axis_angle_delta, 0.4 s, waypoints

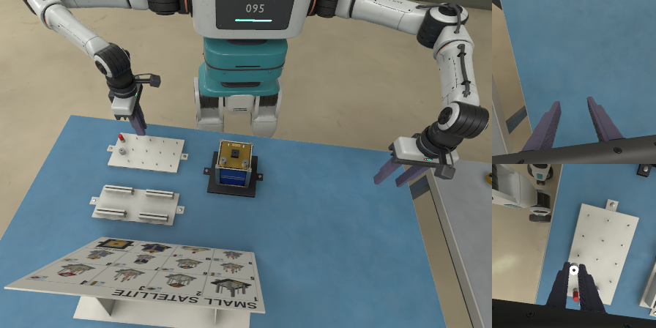R 277 -354 912, 0 0 -100, 99 -11 0, 17. L 558 350 989, 0 0 -100, -20 -98 0, 52. Base. Camera 834 -138 1603, -50 13 -86, 12 99 8

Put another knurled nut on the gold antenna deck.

right position: 2.7 5.7 3.0; rotation: 0.00 0.01 1.00 34.7; gripper: 0.0
left position: -0.1 -0.1 0.0; rotation: 0.10 -0.99 0.06 0.5
base: 0.0 0.0 0.0
